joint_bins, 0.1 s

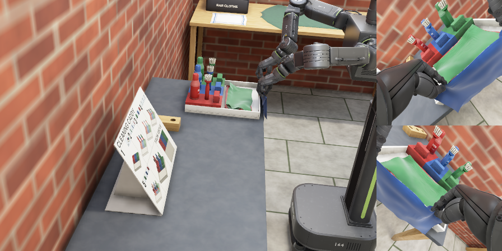R joints 103 32 -124 121 41 -64 104, 486 -81 100, 3 0 -100, 100 7 3, 0, tips 10 37 102, 21 39 104, 5 48 104, -9 36 47, -18 35 43. L joints 101 37 -123 123 40 -64 101, 487 100 99, 4 0 -100, -100 7 -4, 0, tips 13 -34 103, 21 -41 105, 2 -41 103, -9 -36 47, -18 -35 43. Torso joints 760. Base. Camera 629 2003 996, 9 -86 -50, -99 -13 4

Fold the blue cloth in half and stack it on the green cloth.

125 127 128 123 122 130 129 0 128 128 128 128 128 128 128 128 128 128 128 128 128 128 128 125 127 128 122 122 130 129 0 128 128 128 128 128 128 128 128 128 128 128 128 128 128 128 128 128 128 128
